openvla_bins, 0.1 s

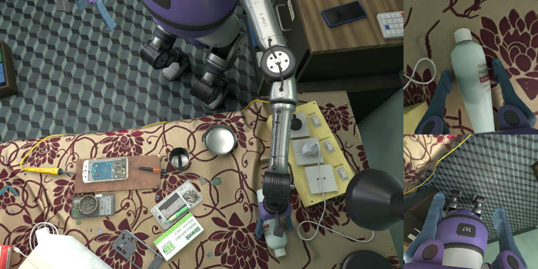R -293 -330 862, 0 34 94, -78 -58 21, 100. L 222 291 965, 11 75 65, -97 21 -7, 83. Camera 1029, 0 -34 -94

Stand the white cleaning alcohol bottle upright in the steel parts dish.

128 128 128 128 128 128 255 128 128 128 128 128 128 211
